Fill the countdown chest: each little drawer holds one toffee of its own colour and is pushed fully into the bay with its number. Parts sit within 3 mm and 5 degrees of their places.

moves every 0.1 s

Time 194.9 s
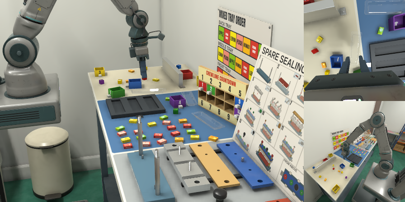C521 R487626642507600503514502401028e430503611

R458502553500511504500
R459505552499510504500
R462507547499509503500
R467509540499508503500
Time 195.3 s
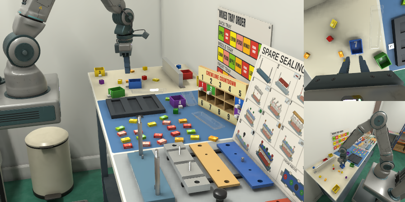C521 R471627661503600501501501400028e425503623

R476509529499506502500
R485508520500504502500
R492505510
hold
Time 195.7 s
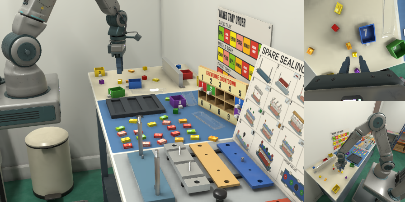C521 R462631672500600500493500400028e424504629

hold
hold
hold
hold
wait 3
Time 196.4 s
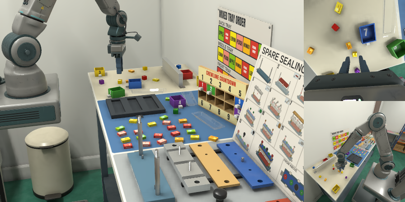C521 R462631672500600500493500400028e424504629

R499513499500501500500
R498525499500503500500
R498528499
R499521500
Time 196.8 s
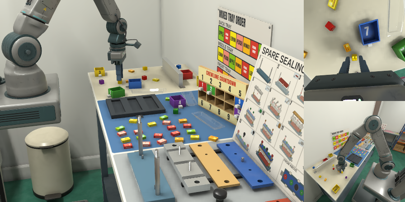C521 R461639672500600500490500400028e428508633

R499511499
hold
R500500500
R500500500500500500485
